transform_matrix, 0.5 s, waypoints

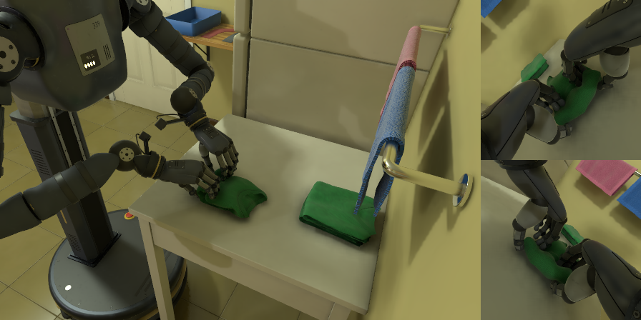R 433 -61 822, 39 17 -91, 82 38 42, 27, tips 15 28 123, 21 70 125, 4 70 125, -12 69 121, -27 72 109. L 435 21 820, 19 -8 -98, -91 35 -21, 33, tips 15 -24 124, 21 -72 125, 4 -71 125, -13 -70 122, -28 -72 109. Base. Camera 717 -635 1422, -25 75 -61, 94 34 4
right matrix: -0.419 0.822 0.386 0.433 0.908 0.381 0.175 -0.061 -0.003 0.424 -0.906 0.822; gripper: 0.027; thumb: 0.015 0.028 0.123; index: 0.021 0.070 0.125; middle: 0.004 0.070 0.125; ring: -0.012 0.069 0.121; little: -0.027 0.072 0.109
left matrix: -0.359 -0.914 0.191 0.435 -0.933 0.350 -0.076 0.021 0.002 -0.206 -0.979 0.820; gripper: 0.033; thumb: 0.015 -0.024 0.124; index: 0.021 -0.072 0.125; middle: 0.004 -0.071 0.125; ring: -0.013 -0.070 0.122; little: -0.028 -0.072 0.109
base: 0.000 0.000 0.000

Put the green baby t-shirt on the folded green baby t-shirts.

right matrix: -0.422 0.821 0.385 0.433 0.906 0.384 0.176 -0.061 -0.003 0.423 -0.906 0.819; gripper: 0.025; thumb: 0.015 0.031 0.123; index: 0.021 0.068 0.125; middle: 0.004 0.069 0.125; ring: -0.012 0.066 0.122; little: -0.027 0.068 0.109
left matrix: -0.358 -0.913 0.193 0.434 -0.934 0.350 -0.075 0.022 0.001 -0.208 -0.978 0.817; gripper: 0.020; thumb: 0.016 -0.035 0.122; index: 0.021 -0.066 0.124; middle: 0.004 -0.068 0.124; ring: -0.013 -0.067 0.122; little: -0.027 -0.068 0.109
base: 0.000 0.000 -0.001
